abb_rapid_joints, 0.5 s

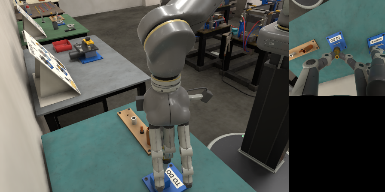R joints 3 56 6 61 -27 74 -72, 771 4 163, 0 0 -100, 58 82 0, 7, tips 0 -16 176, 30 104 172, 0 15 178, -30 108 170. Torso joints 854. Camera 1031 270 561, -50 -66 -55, -77 63 -6
MoveAbsJ [2.9,56.2,6.4,61.1,-26.8,74.4,-72.1], vmax, fine, tool0;
g_MoveTo 7.3;
Set_thumb [0.0,-16.0,175.8];
Set_index [30.3,104.4,171.7];
Set_middle [0.0,14.5,178.0];
Set_ring [-30.3,108.4,170.0];
Set_torso [854.0];

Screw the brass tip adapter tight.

MoveAbsJ [-3.1,56.2,-5.5,60.9,-15.7,74.6,-18.2], vmax, fine, tool0;
g_MoveTo 0.0;
Set_thumb [0.0,-4.3,171.0];
Set_index [30.3,94.9,175.9];
Set_middle [0.0,-3.3,170.8];
Set_ring [-30.3,99.3,174.7];
